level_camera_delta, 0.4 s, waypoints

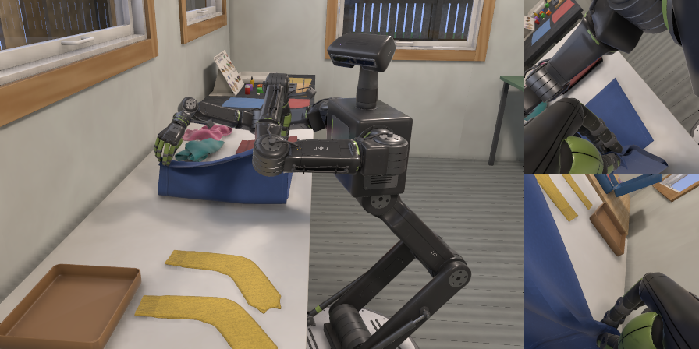R -340 588 1563, -34 93 -16, -12 -21 -97, 2, tips 15 34 125, 21 49 125, 9 51 127, -13 48 122, -27 49 109. L 74 486 1496, -1 99 -10, -13 -10 -99, 0, tips 10 -43 124, 19 -54 125, 3 -56 125, -13 -50 122, -28 -51 109. Base. Camera 1534, 0 38 93, 100 0 0

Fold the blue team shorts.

R499500496500500500498t504538481i498479489m496486493r500500500l500501500 L499500494t510466481i501519491m502513494r501502500l500500500 B499496500
